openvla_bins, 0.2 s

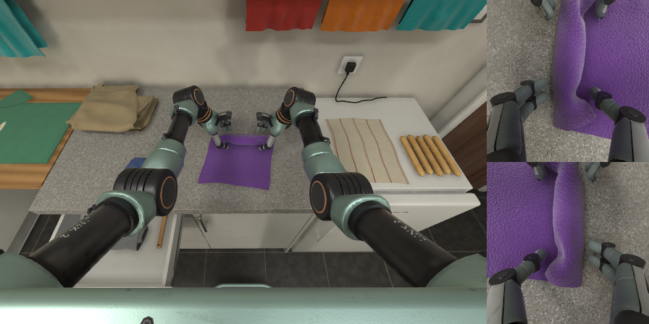R 70 -91 836, -40 37 84, 1 -91 41, 63, tips 0 -41 146, 12 39 147, -12 39 147. L -65 -96 838, 41 37 83, -1 91 -40, 63, tips 0 41 146, 12 -39 147, -12 -39 147. Base. Head 0 56. Camera 829, 0 -55 -83

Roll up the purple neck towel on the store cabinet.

128 130 127 124 128 128 139 128 128 128 128 128 128 128 127 128 128 130 127 123 129 129 140 128 128 128 128 128 128 128 128 128 128 128 128 128 128
